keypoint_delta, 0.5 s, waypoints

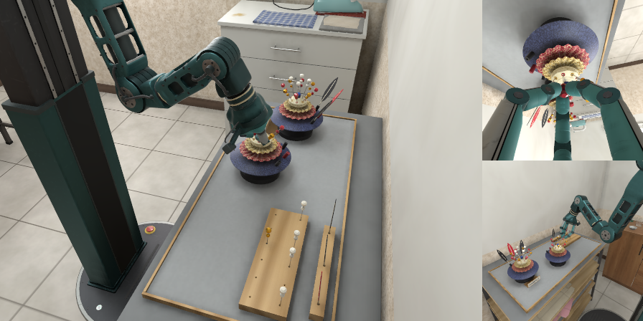R 31 491 713, 16 83 54, -53 -38 76, 7, tips 0 -11 152, 11 6 152, -10 6 152. Base. Camera 675, -1 63 78, 100 1 0

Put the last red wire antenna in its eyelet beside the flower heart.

R500502502497498505504504495t500510495i486493492m514494492 B500500500
